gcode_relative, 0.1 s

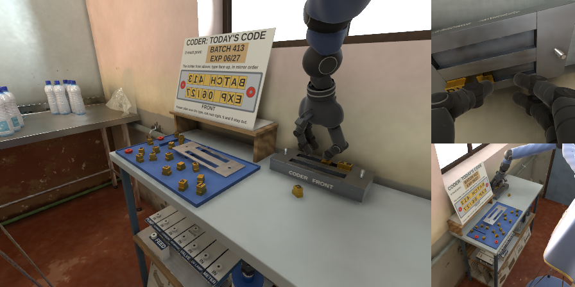R 899 -348 72, 38 6 -92, 14 98 13, 28, tips 0 -26 176, 15 25 178, -15 25 178. Base. Camera 313 -606 320, 58 73 -36, 78 -63 -2

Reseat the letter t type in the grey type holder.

G91 G1 X-0.3 Y3.4 Z-0.2 A0.0 B0.0 C0.0 S28.7
